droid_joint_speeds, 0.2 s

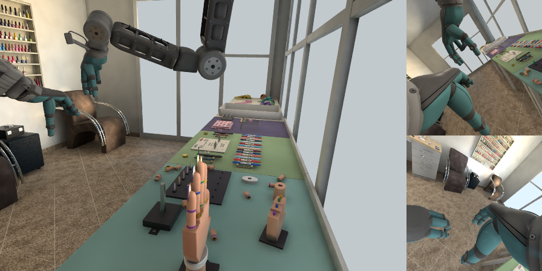R joints 14 13 -64 115 -16 -95 66, 363 31 330, 0 0 -100, 100 -7 0, 79, tips 15 -1 124, 24 91 126, 6 96 125, -10 40 66. L joints -30 26 -11 117 60 -37 -56, 331 132 247, 21 -26 -94, -59 74 -34, 96, tips 15 12 123, 21 -106 124, 4 -106 125, -13 -107 122. Torso joints 676. Camera -503 283 425, 72 -63 -28, -66 -75 2

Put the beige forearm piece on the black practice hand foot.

[-0.51, 0.46, -0.13, 0.47, -0.42, -0.12, 0.50, 0.22, 0.001, 0.018, 0.002, 0.000, 0.003, -0.001, 0.000, 0.000, 0.000, 0.000, 0.000, 0.000, 0.00, 0.00, 0.00, 0.00, 0.00, 0.00, 0.00, 0.00, 0.000, 0.000, 0.000, 0.000, 0.000, 0.000, 0.000, 0.000, 0.000, 0.000, 0.000, 0.000, -0.002]
